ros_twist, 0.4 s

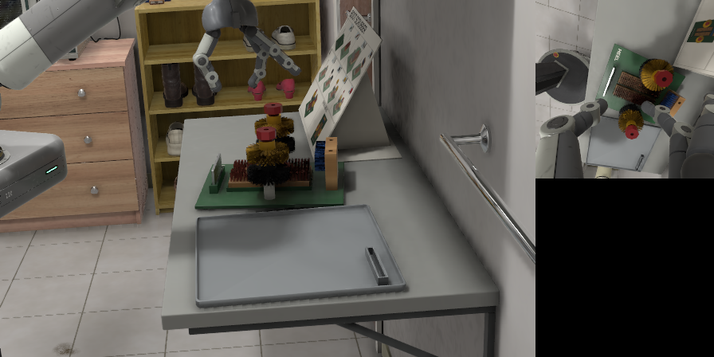R 359 494 235, 1 1 -100, 80 60 1, 57, tips 0 -41 175, 30 124 157, 0 39 178, -30 125 157. Camera 1122 -1168 690, -36 86 -35, 93 37 -5

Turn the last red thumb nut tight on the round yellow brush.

twist: {linear: {x: -0.012, y: -0.022, z: 0.004}, angular: {x: 0.00, y: 0.00, z: 0.00}}
gripper: {position: 0.058}
thumb: {thumb_x: 0.000, thumb_y: 0.000, thumb_z: 0.000}
index: {index_x: 0.000, index_y: 0.000, index_z: 0.000}
middle: {middle_x: 0.000, middle_y: 0.000, middle_z: 0.000}
ring: {ring_x: 0.000, ring_y: 0.000, ring_z: 0.000}
